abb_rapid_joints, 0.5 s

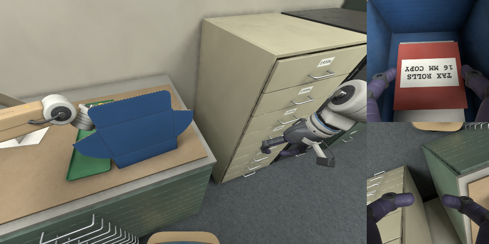R joints 115 58 -108 127 -71 10 71, 343 -283 153, 12 21 -97, 0 98 21, 34, tips 0 -26 130, 0 25 131. L joints 75 44 -90 89 -41 6 156, 485 158 59, 26 -61 -75, -92 -39 0, 88, tips 0 54 146, 0 -51 147. Torso joints 601. Base. Head 0 46. Camera 98 0 552, 69 0 -72, 0 -100 0
T_ROB_R: MoveAbsJ [114.8,58.1,-107.5,127.1,-71.0,9.7,71.1], vmax, fine, tool0;
T_ROB_R: g_MoveTo 34.1;
T_ROB_R: Set_thumb [0.0,-25.6,130.1];
T_ROB_R: Set_index [0.0,25.1,130.8];
T_ROB_L: MoveAbsJ [74.8,44.0,-90.0,89.4,-40.6,6.3,155.8], vmax, fine, tool0;
T_ROB_L: g_MoveTo 88.3;
T_ROB_L: Set_thumb [0.0,54.3,146.1];
T_ROB_L: Set_index [0.0,-50.6,146.8];
Set_torso [601.3];
Set_base [0.0,0.0,0.0];
Set_head [0.0,45.8];

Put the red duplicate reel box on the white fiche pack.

T_ROB_R: MoveAbsJ [114.8,58.0,-107.5,127.0,-71.0,9.8,71.1], vmax, fine, tool0;
T_ROB_R: g_MoveTo 34.6;
T_ROB_R: Set_thumb [0.0,-26.0,130.2];
T_ROB_R: Set_index [0.0,25.2,130.8];
T_ROB_L: MoveAbsJ [74.9,43.8,-91.9,88.9,-38.7,6.4,155.8], vmax, fine, tool0;
T_ROB_L: g_MoveTo 100.7;
T_ROB_L: Set_thumb [0.0,60.6,145.8];
T_ROB_L: Set_index [0.0,-57.9,146.6];
Set_head [-0.2,45.7];
